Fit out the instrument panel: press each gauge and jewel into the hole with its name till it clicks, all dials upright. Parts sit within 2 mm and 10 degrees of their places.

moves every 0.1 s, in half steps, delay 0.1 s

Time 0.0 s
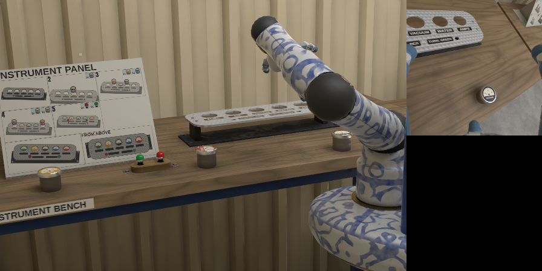C515 R558575681537554576589503455142t500418647i571541647m429541647e559566560

hold
B499501499
B498504495
B496508490
B494513485
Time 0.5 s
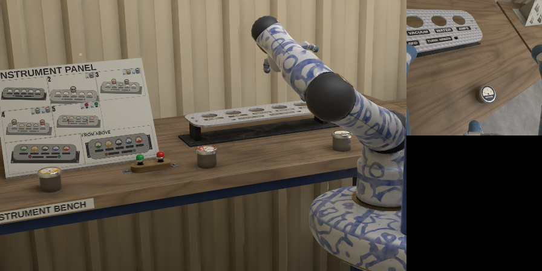C515 R558575680538554575589503454142t500418647i571541647m429541647e559566559

B492517481
B491520476
B489524472
B487528468
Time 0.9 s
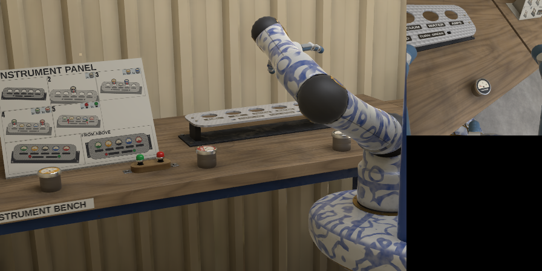C515 R561575675542554573586503448142t500418647i571541647m429541647e554566555

B486530465
B485533462
B484535460
B483537458
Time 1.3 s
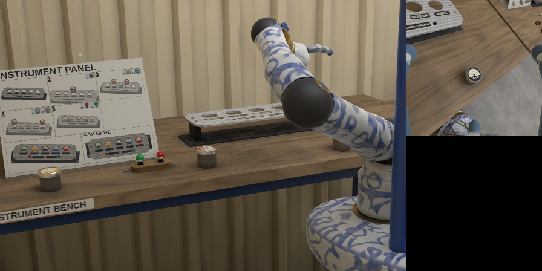C515 R566575665551554567578503438142t500418647i571541647m429541647e543566546

B483538456
B483539455
B483539455
B483539455
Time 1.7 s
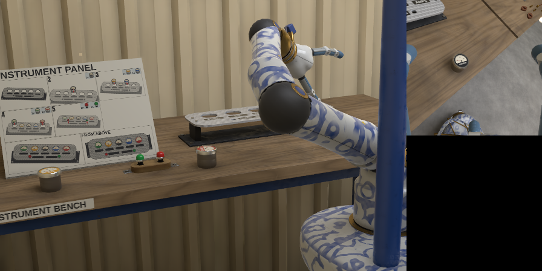C515 R569575653560554559569503428142t500418647i571541647m429541647e530566539

B483538456
B483537458
B484535460
B485532462
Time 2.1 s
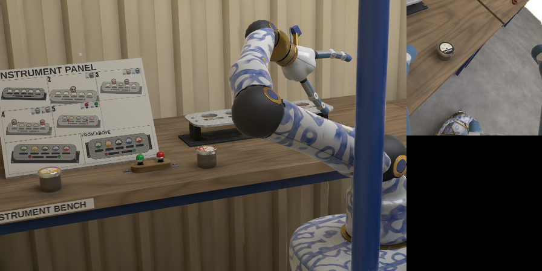C515 R571575643566554552561503421142t500418647i571541647m429541647e521566534

B486530465
B488527469
B489524472
B491521476
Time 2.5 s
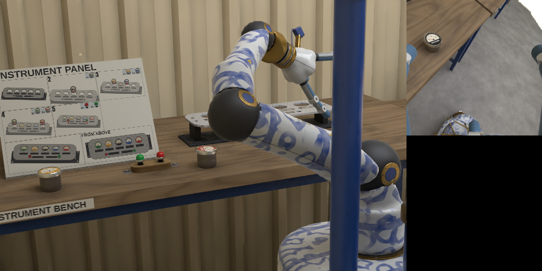C515 R571575634571554545552503415142t500418647i571541647m429541647e510566531

B492517481
B494512486
B496508490
hold
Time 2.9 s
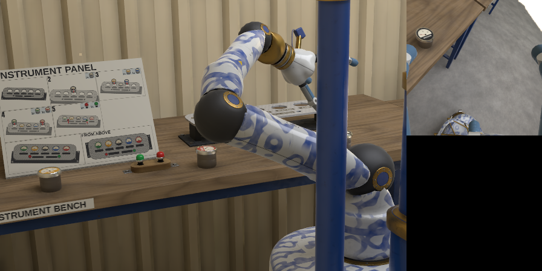C515 R572575630573554541548503412142t500418647i571541647m429541647e504566529

hold
hold
hold
R505506511497492499500t500501500i499500500m501500500
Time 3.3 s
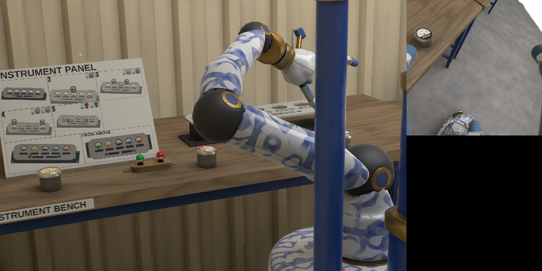C515 R571575629574554541547503412142t500418647i571541647m429541647e503566529

R511516524494480496500t500507500i494497500m506497500
R517526543490464493500t500512500i490494500m510494500
R525536559488452492500t500511500i491494500m510494500
R532542569486444489500t500509499i491495499m509495499
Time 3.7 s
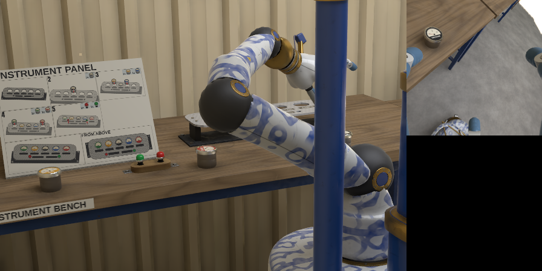C515 R574580637566554551563496422130t500427647i563537647m437537647e506561528

R531544572485440487500t500506500i491495500m509495500
R531546572487440486500t500505500i490495500m509494500
R532548574489440485500t500505500i490494500m510494500
R532548574491438484500t500507500i490494500m510494500
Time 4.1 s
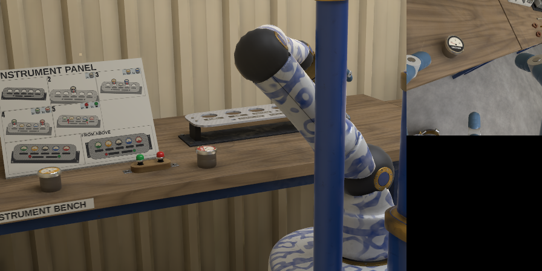C515 R581590653546556569588481457108t500435647i552531647m448530647e523540533

R532548574492438484500t500508500i496498500m504498500
R532548574494438483500t500508500i496497500m504498500
R532548574496440482500t500508500
R531546567499446483500t500499500i495497500m505497500
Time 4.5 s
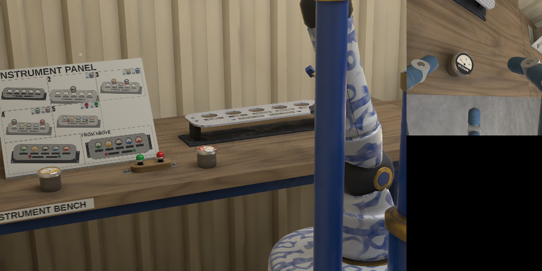C515 R586600669519557580595468501091t500445647i545526647m455526647e554521550

R524542557500454485500t500511499i480489496m520488496
R517530541499468489500t500501500i499500500m501500500
R512520525500480496500i502501500m498501500
R505510511501490497500t500499500i510505501m490506501
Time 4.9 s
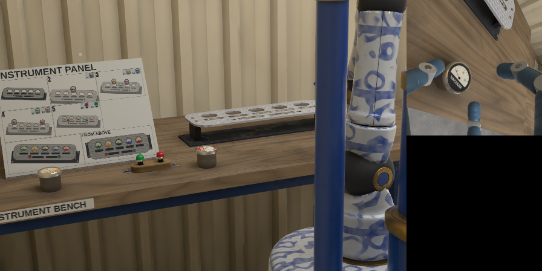C515 R590609680499558582586459530077t500450647i538522646m462522646e587520566

R502504504
Rt500501500
hold
R501500502
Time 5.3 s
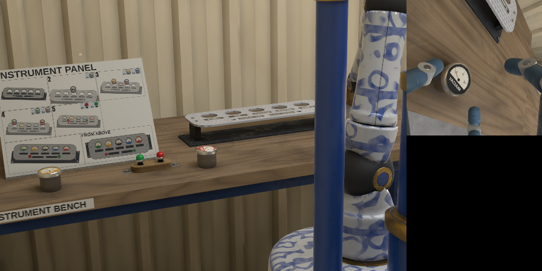C515 R591609680498557582586459530084t500450647i543524646m457525646e588521567

R501506511
R503512521
R504520527501500502500
R504528527
